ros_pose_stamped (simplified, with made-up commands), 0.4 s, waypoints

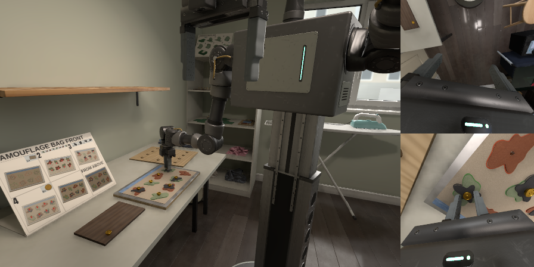R 94 -627 42, 0 0 -100, 17 98 0, 30. L 551 100 540, 0 0 -100, 0 100 0, 110. Base. Camera 803 311 524, -70 -67 -23, -70 72 2
right_pose: {position: {x: 0.0941, y: -0.6270, z: 0.0422}, orientation: {x: 0.087, y: 0.996, z: -0.001, w: 0.002}}
right_gripper: {position: 0.0297}
left_pose: {position: {x: 0.5505, y: 0.0996, z: 0.5401}, orientation: {x: 0.000, y: -1.000, z: 0.000, w: 0.000}}
left_gripper: {position: 0.1100}
base: {forward: 0.0000, left: 0.0000, turn_left: 0.000}

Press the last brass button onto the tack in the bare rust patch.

right_pose: {position: {x: 0.1087, y: -0.6174, z: 0.0607}, orientation: {x: 0.087, y: 0.996, z: 0.000, w: 0.002}}
left_pose: {position: {x: 0.5505, y: 0.0993, z: 0.5400}, orientation: {x: 0.000, y: -1.000, z: 0.000, w: 0.000}}
